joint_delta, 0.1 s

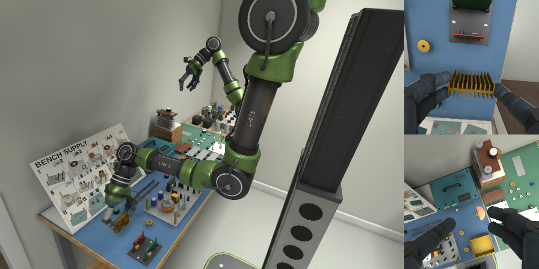R joints 17 12 128 48 -110 110, 535 -266 1243, 37 -4 -93, -26 -96 -6, 42, tips 0 -30 145, 12 29 147, -12 29 146. L joints 3 -3 91 -40 -86 -91, 444 311 920, 0 1 -100, 1 100 1, 53, tips 0 35 145, 12 -35 147, -12 -35 147. Torso joints 828. Base. Camera -1 706 1556, 35 -82 -46, -89 -44 9

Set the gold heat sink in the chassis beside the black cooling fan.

R503500500503499499499t500500500i500500500m500500500 L497499502499498501485t500489498i500510498m500510498 B499495500
